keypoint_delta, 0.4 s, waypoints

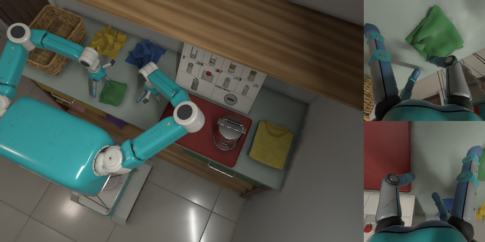R -136 1201 577, 1 100 1, -44 0 90, 52, tips 0 -33 123, 92 0 112, 0 33 123, -96 0 109. L -413 1229 667, -1 100 0, 96 1 -27, 30, tips 0 22 123, 94 0 111, 0 -22 123, -95 0 110. Base. Camera 1330, 0 94 34, 100 0 0

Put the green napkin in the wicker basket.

R500500500498501504502501496t500500500i504500496m500500500r500500500 L584542467506500496498501500t500500500i503500497m500499500r498500498
